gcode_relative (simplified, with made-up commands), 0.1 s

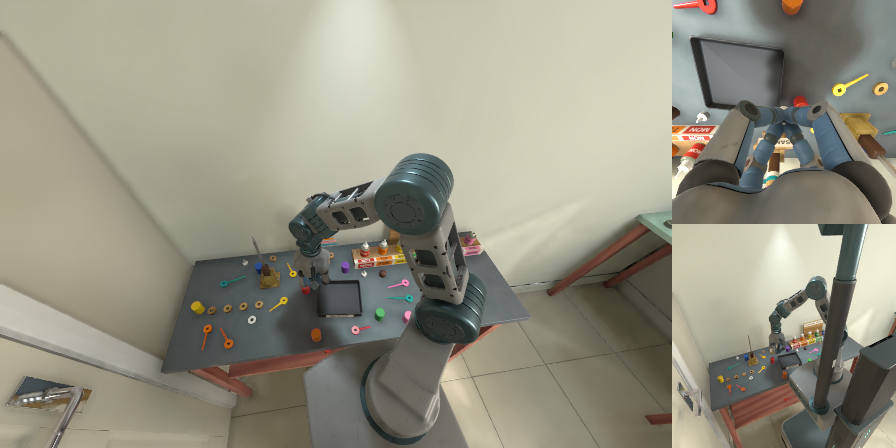R 412 123 106, 0 0 -100, 77 64 0, 1, tips 0 -11 156, 10 0 156, 0 9 156, -9 0 156. Base. Camera 17 144 788, 66 -16 -73, -23 -97 0

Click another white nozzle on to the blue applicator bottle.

G91 G1 X4.1 Y-23.6 Z2.7 A0.0 B0.0 C0.0 S0.0
M100 (index) -1.0 0.0 -1.0
M100 (middle) 0.0 -1.0 -1.0
M100 (ring) 1.0 0.0 -1.0
